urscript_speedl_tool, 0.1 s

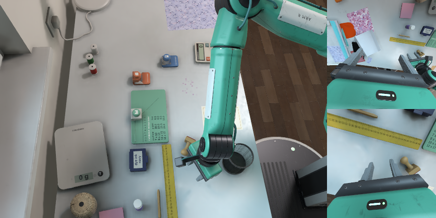R 131 899 223, -15 99 -8, -48 0 88, 48. L 53 635 -54, 0 100 0, -6 0 100, 110. Camera 1694, 3 90 44, 100 -3 0

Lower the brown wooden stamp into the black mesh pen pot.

speedl(in_tool([-0.008, 0.049, -0.006, 0.11, 0.00, -0.39]), a=5) # right
rq_move(144) # right
speedl(in_tool([0.000, 0.000, 0.000, 0.00, 0.00, 0.00]), a=5) # left
rq_move(0) # left
